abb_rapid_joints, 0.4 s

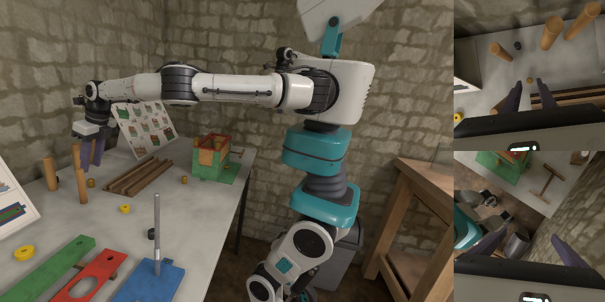R joints 130 66 -106 129 -65 97 19, 320 -265 272, 0 0 -100, 68 -73 0, 122. L joints 88 45 -102 45 -87 65 21, 643 490 84, 25 9 -96, 34 -94 0, 40. Torso joints 375. Base. Camera -89 823 430, 49 -80 -34, -83 -55 10
T_ROB_R: MoveAbsJ [130.3,66.4,-106.2,128.7,-64.8,96.6,18.6], vmax, fine, tool0;
T_ROB_R: g_MoveTo 121.7;
T_ROB_L: MoveAbsJ [87.6,44.6,-101.6,44.7,-87.2,65.2,20.9], vmax, fine, tool0;
T_ROB_L: g_MoveTo 40.0;
Set_torso [375.1];
Set_base [0.0,0.0,0.0];

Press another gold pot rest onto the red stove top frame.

T_ROB_L: MoveAbsJ [84.8,43.3,-101.3,42.3,-87.1,62.3,20.1], vmax, fine, tool0;
Set_base [0.1,0.0,0.0];
